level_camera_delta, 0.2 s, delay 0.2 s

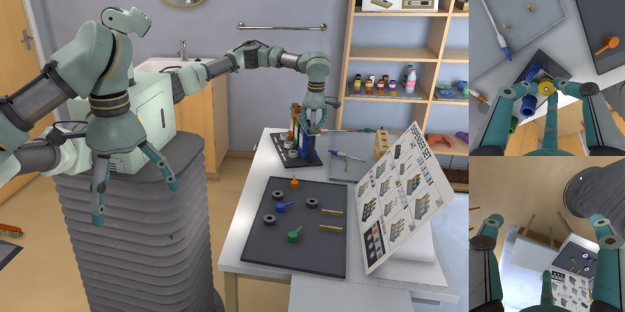R -198 362 560, 0 100 0, 30 0 95, 142, tips 0 -82 147, 71 41 147, -71 41 147. L 278 584 1298, 0 100 -1, -26 -1 -97, 21, tips 0 19 146, 10 -17 145, -17 2 144. Base. Camera 1537, -1 47 88, 100 2 0

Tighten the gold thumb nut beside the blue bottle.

R500500500500500500500t500500500 L500500500501503500485t499479489i489534484m531489487 B500500500
